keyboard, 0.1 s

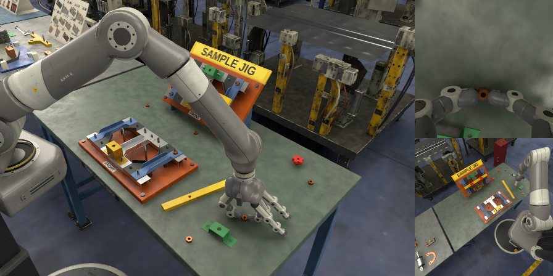R 125 805 663, 9 100 -3, 95 -9 -31, 13, tips 0 -20 157, 30 122 159, 0 16 159, -30 118 162. Base. Camera 812, 1 60 80, 100 -1 0

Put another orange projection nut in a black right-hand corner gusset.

> r2 x13 thumb 0 1 0 index 0 -3 2 middle 0 -1 1
